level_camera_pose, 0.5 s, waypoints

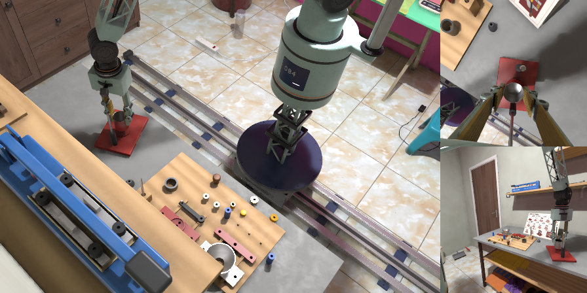R -301 1151 973, 2 100 -1, -97 2 25, 53. Camera 1262, 6 80 59, 100 -7 0
R425788493502600499403502525053

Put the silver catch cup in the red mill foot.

R423793494500600500403500525044
